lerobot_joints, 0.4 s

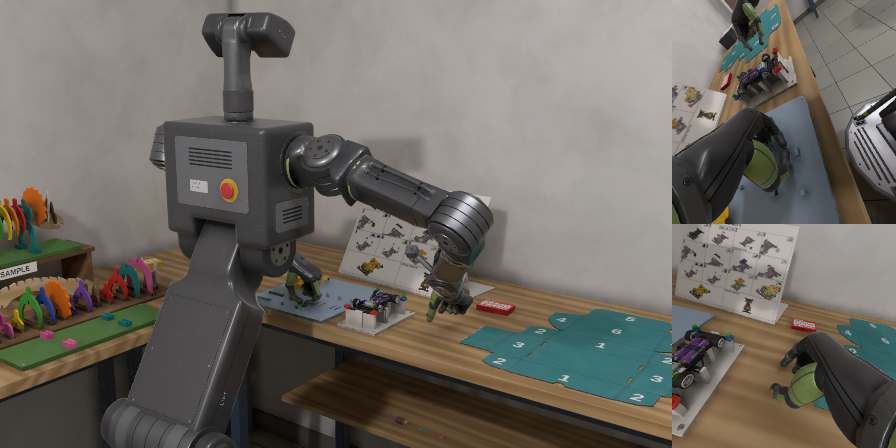R joints -49 75 2 121 -16 -12 114, 340 -309 47, 20 48 -86, 98 -13 15, 17, tips 15 24 124, 15 70 125, 7 44 74, -10 40 66, -21 39 60. L joints 68 42 -114 118 43 -31 18, 304 51 3, 0 1 -100, -21 98 1, 0, tips 18 -36 107, 19 -55 108, 6 -44 68, -10 -41 61, -21 -40 55. Torso joints 457. Base. Camera -1182 -1092 664, 80 56 -23, 57 -82 0
{"right_j1.pos": -49.0, "right_j2.pos": 75.4, "right_j3.pos": 2.4, "right_j4.pos": 121.0, "right_j5.pos": -16.4, "right_j6.pos": -11.7, "right_j7.pos": 113.9, "right_grip.pos": 18, "right_thumb_x.pos": 15.4, "right_thumb_y.pos": 24.3, "right_thumb_z.pos": 124.2, "right_index_x.pos": 15.2, "right_index_y.pos": 69.5, "right_index_z.pos": 125.2, "right_middle_x.pos": 6.6, "right_middle_y.pos": 43.6, "right_middle_z.pos": 74.0, "right_ring_x.pos": -9.7, "right_ring_y.pos": 39.7, "right_ring_z.pos": 66.4, "right_little_x.pos": -21.4, "right_little_y.pos": 39.3, "right_little_z.pos": 59.6, "left_j1.pos": 68.3, "left_j2.pos": 42.1, "left_j3.pos": -114.0, "left_j4.pos": 118.3, "left_j5.pos": 43.0, "left_j6.pos": -30.6, "left_j7.pos": 17.9, "left_grip.pos": 0, "left_thumb_x.pos": 17.6, "left_thumb_y.pos": -35.8, "left_thumb_z.pos": 106.6, "left_index_x.pos": 18.8, "left_index_y.pos": -54.8, "left_index_z.pos": 108.4, "left_middle_x.pos": 6.3, "left_middle_y.pos": -43.6, "left_middle_z.pos": 67.9, "left_ring_x.pos": -9.6, "left_ring_y.pos": -40.7, "left_ring_z.pos": 60.7, "left_little_x.pos": -21.2, "left_little_y.pos": -40.1, "left_little_z.pos": 54.8, "t1.pos": 456.6, "forward.pos": 0.0, "left.pos": 0.0, "turn_left.pos": 0.0}

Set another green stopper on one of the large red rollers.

{"right_j1.pos": -49.0, "right_j2.pos": 75.4, "right_j3.pos": 2.4, "right_j4.pos": 120.9, "right_j5.pos": -16.4, "right_j6.pos": -11.7, "right_j7.pos": 113.9, "right_grip.pos": 18, "right_thumb_x.pos": 15.1, "right_thumb_y.pos": 23.8, "right_thumb_z.pos": 124.2, "right_index_x.pos": 15.1, "right_index_y.pos": 69.6, "right_index_z.pos": 125.3, "right_middle_x.pos": 6.5, "right_middle_y.pos": 42.8, "right_middle_z.pos": 73.3, "right_ring_x.pos": -9.7, "right_ring_y.pos": 39.7, "right_ring_z.pos": 66.4, "right_little_x.pos": -21.4, "right_little_y.pos": 39.3, "right_little_z.pos": 58.9, "left_j1.pos": 61.2, "left_j2.pos": 36.9, "left_j3.pos": -103.6, "left_j4.pos": 123.3, "left_j5.pos": 32.2, "left_j6.pos": -46.9, "left_j7.pos": 35.2, "left_grip.pos": 0, "left_thumb_x.pos": 17.8, "left_thumb_y.pos": -38.8, "left_thumb_z.pos": 105.1, "left_index_x.pos": 19.1, "left_index_y.pos": -52.2, "left_index_z.pos": 106.9, "left_middle_x.pos": 6.2, "left_middle_y.pos": -43.6, "left_middle_z.pos": 67.7, "left_ring_x.pos": -9.7, "left_ring_y.pos": -41.0, "left_ring_z.pos": 60.7, "left_little_x.pos": -20.7, "left_little_y.pos": -39.3, "left_little_z.pos": 55.5, "t1.pos": 456.6, "forward.pos": 0.1, "left.pos": 0.0, "turn_left.pos": 0.0}
